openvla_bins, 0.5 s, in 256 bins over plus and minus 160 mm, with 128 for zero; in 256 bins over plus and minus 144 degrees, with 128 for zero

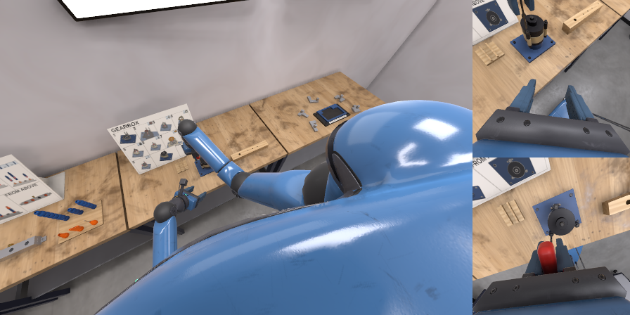R -197 -2 831, 0 51 86, 96 -24 14, 22. L -187 168 766, 27 -11 95, 91 37 -22, 60. Base. Camera 881, 0 -51 -86

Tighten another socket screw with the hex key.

128 133 136 128 128 128 1 128 128 128 128 128 128 162 128 128 128
